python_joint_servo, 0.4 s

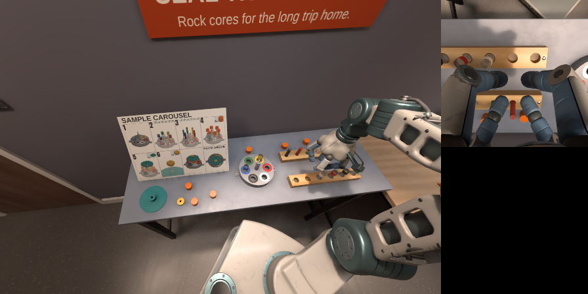R joints 30 -53 -2 122 0 60 -60, 472 29 154, 0 0 -100, 13 99 0, 32, tips 0 -26 158, 26 0 157, 0 25 158, -26 0 158. Torso joints 553. Base. Head 31 55. Camera 2 200 714, 49 29 -82, 51 -86 0
arm.servo_j([0.527, -0.922, -0.036, 2.133, -0.002, 1.046, -1.047])
arm.gripper.move(0.032)
arm.move_thumb(0.000, -0.026, 0.158)
arm.move_index(0.026, 0.000, 0.157)
arm.move_middle(0.000, 0.025, 0.158)
arm.move_ring(-0.026, 0.000, 0.158)
torso.move(0.553)
base.move(0.000, 0.000, 0.000)
head.move(0.537, 0.963)

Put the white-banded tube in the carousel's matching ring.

arm.servo_j([0.611, -0.855, 0.132, 2.165, 0.007, 0.841, -1.204])
arm.move_middle(0.000, 0.026, 0.158)
